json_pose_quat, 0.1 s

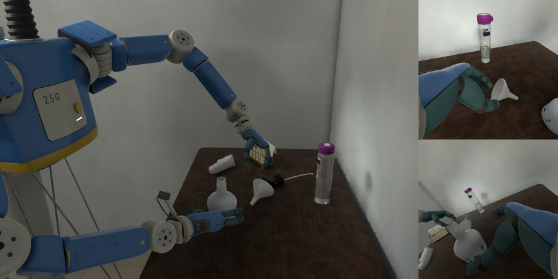R 510 83 93, -9 95 -29, 100 9 0, 96, tips 15 -22 117, 21 116 118, 4 117 119. L 575 376 103, -7 -61 -79, -96 -18 22, 33, tips 15 -23 124, 21 -71 126, 4 -71 125. Camera 744 -700 612, -28 89 -35, 96 28 -4
{"right": {"position": [0.510, 0.083, 0.093], "rotation": [0.439, -0.541, -0.595, -0.401], "gripper": 0.096, "thumb": [0.015, -0.022, 0.117], "index": [0.021, 0.116, 0.118], "middle": [0.004, 0.117, 0.119]}, "left": {"position": [0.575, 0.376, 0.103], "rotation": [0.277, 0.748, -0.579, 0.168], "gripper": 0.033, "thumb": [0.015, -0.023, 0.124], "index": [0.021, -0.071, 0.126], "middle": [0.004, -0.071, 0.125]}}

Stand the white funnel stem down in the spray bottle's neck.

{"right": {"thumb": [0.015, -0.023, 0.117], "index": [0.021, 0.117, 0.117]}, "left": {"position": [0.576, 0.372, 0.099], "rotation": [0.280, 0.760, -0.560, 0.174]}}
